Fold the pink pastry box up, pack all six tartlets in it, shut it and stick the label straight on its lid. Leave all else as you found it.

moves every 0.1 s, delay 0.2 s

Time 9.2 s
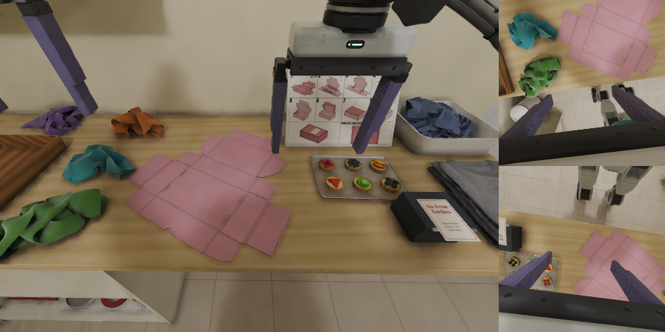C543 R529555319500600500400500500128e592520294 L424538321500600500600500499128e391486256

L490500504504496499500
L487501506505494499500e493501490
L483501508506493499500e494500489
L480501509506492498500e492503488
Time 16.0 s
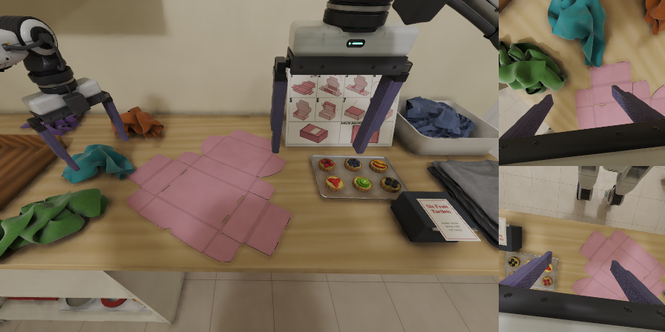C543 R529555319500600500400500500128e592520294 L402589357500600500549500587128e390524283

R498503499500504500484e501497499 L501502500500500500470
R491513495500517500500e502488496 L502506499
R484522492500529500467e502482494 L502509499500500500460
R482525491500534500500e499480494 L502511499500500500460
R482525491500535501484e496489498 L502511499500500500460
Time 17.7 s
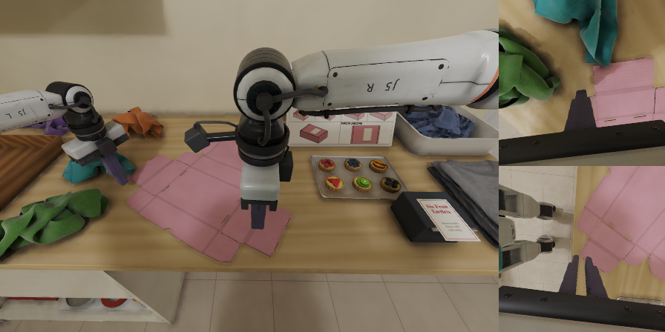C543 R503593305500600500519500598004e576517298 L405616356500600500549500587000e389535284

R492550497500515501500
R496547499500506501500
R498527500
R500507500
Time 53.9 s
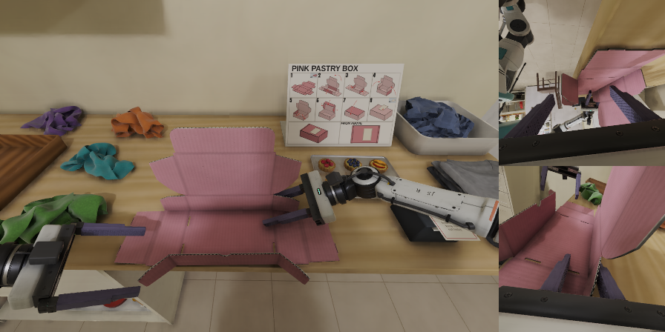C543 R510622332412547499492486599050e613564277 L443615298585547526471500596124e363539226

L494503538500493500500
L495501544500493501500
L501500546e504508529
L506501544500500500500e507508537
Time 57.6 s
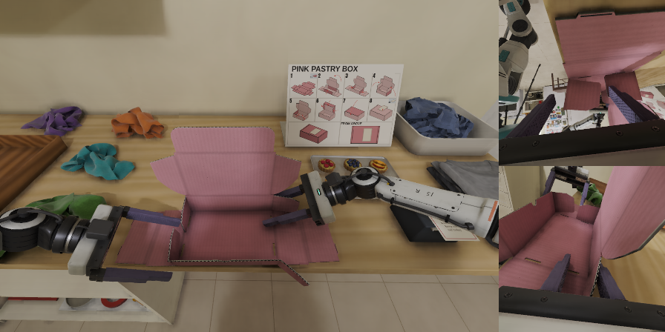C543 R510622333412547499492486599050e612564277 L460616307588547509489500599116e366546246

L500501518
L498501511500499500500
L496501502
L487499496
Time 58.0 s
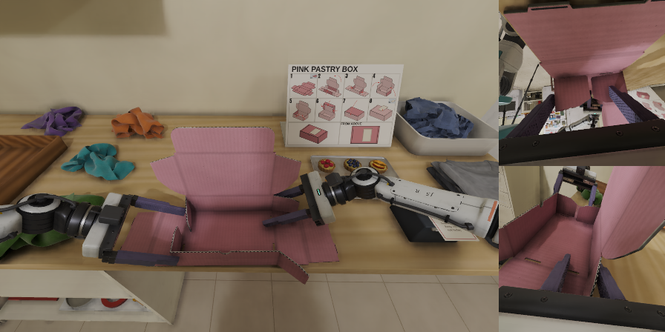C543 R510622332412547499492486599050e612564277 L460616314588547509490500599117e368546252

L479497492500501501460
L478496494501509505460
L480495500502517510460
L482495504502521513500
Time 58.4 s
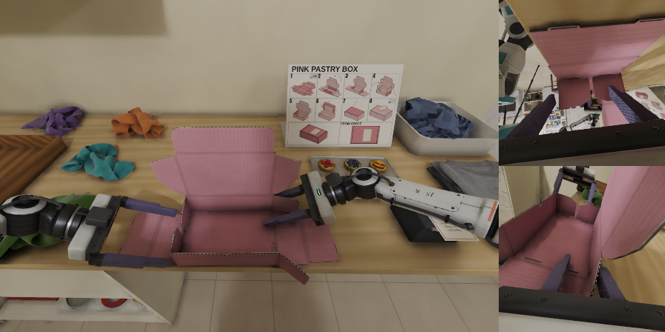C543 R510622333412547499492486599050e613564277 L454615311587548508491500600116e366545248

L482496504502522514500
L481496504503523514460
L479497504505525515460e513490529
L476500505510529517460e514486529
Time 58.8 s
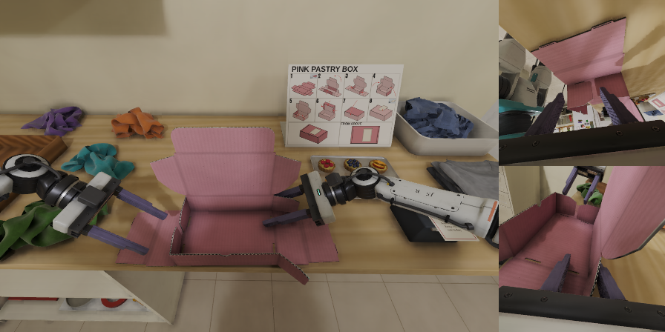C543 R510622332412547499492486599050e612564277 L444612312573566482527497596076e370542259

L472504506514534518460
L470509507518536518460
L471513507521537516477
L471515507522537514500
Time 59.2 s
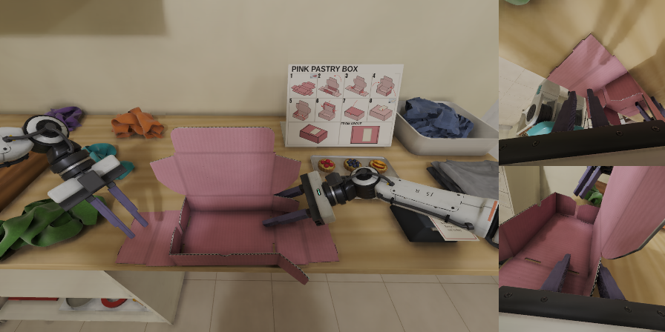C543 R510622332412547499492486599050e612564277 L434612314545584469565493576013e374538267

L471516507522536514500
L471516507523536514500e491495484
L474514507521534513500
L484508505513521508500
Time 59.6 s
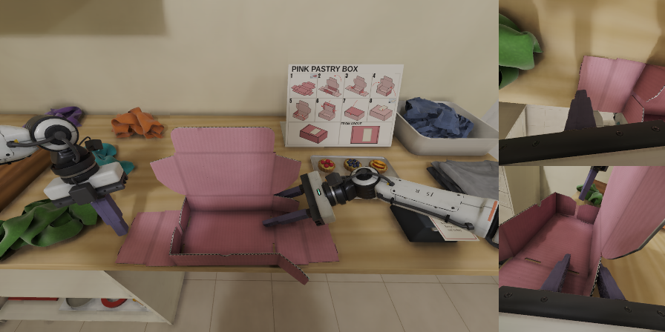C543 R510622332412547499492486599050e612564277 L419620317508599489598494519000e373535264

hold
hold
hold
L501510501
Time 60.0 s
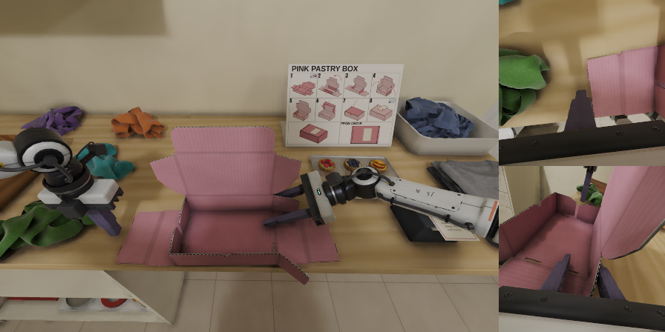C543 R510622332412547499492486599050e612564277 L415621318500600500600500500000e371535261

L501517501
L502514501
L504508501
L506504501
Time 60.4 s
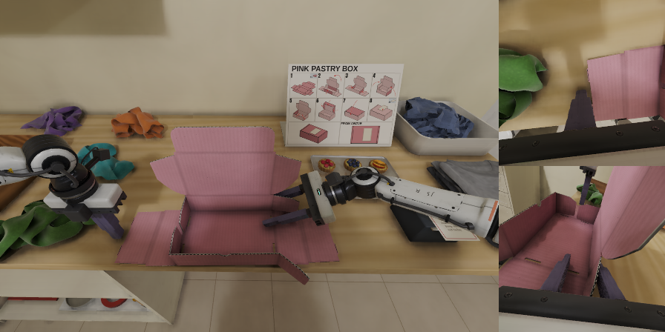C543 R510622332412547499492486599050e613564277 L416626318500600500600500501000e372536262

L508502501
L508502501
L506501501500501499500
L505497501500501496500
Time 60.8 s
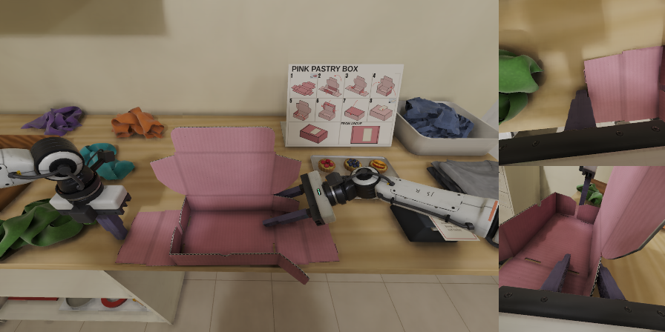C543 R510622332412547499492486599050e613564277 L418626318499600500600501501000e372536264

L505490501500500491500
L507483501500500484500
L510480501500500479500
L515482501500500477500
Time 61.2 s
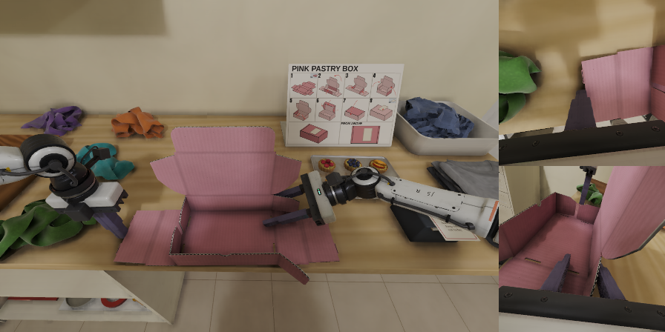C543 R510622332412547499492486599050e613564277 L419624318508600500600492500000e371536261

L521485501500500477520
L526488501500500480500
L530490501500501483540
L527488501500500486540
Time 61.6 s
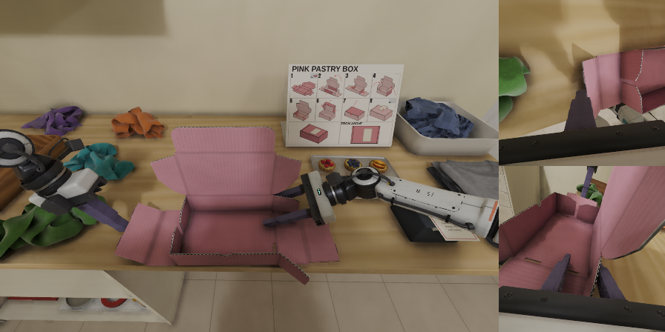C543 R510622333412547499492486599050e613564277 L426615318542591500591458501002e367538252

L525487501500500487540
L526488501500500489537
L526492501500500491500
L526494501500500492500e501499505
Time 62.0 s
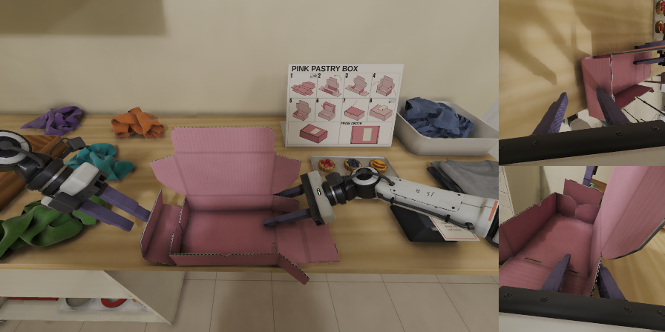C543 R510622332412547499492486599050e613564277 L437610318559581500581441500078e367539252

L525496501500500493496e503500507
L529500501500501495500e504501511
L533503500500501497490e506501515
L532504500
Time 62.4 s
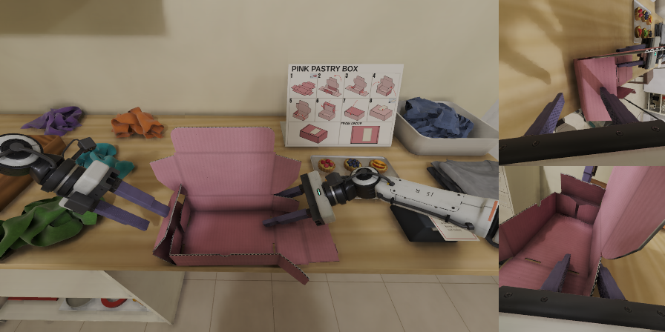C543 R510622332412547499492486599050e613564277 L447608318566575501575434500078e368539254

L526505500499500502482
L517507501499500504500
L509509501500500505493
L502513501500500507500
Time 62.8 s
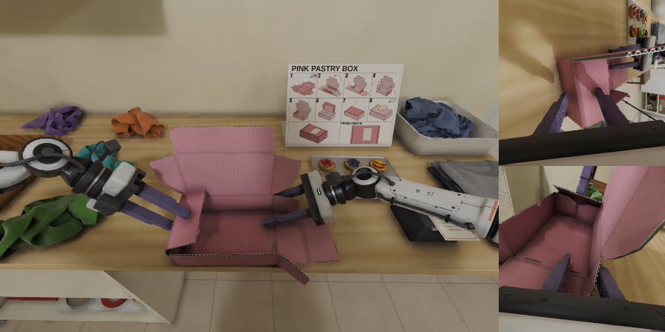C543 R510622332412547499492486599050e612564277 L461609318566575500575434501061e371539262

L499516501500500511491
L497517501499501515500
L497516501499501519493
L497516501500500524500
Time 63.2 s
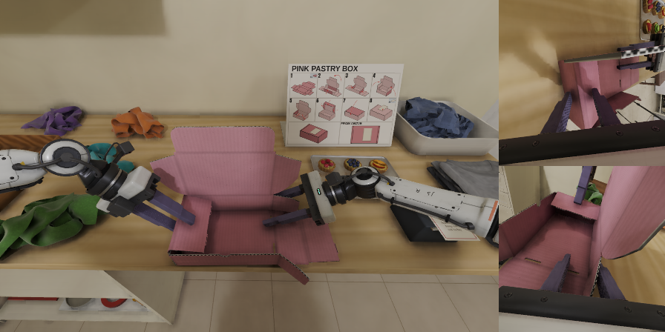C543 R510622332412547499492486599050e613564277 L462614318554584500584446500045e374537267

L497516501500500528488e533478539
L496514501500500529500
L496513501500500528490
L494510502500500525489
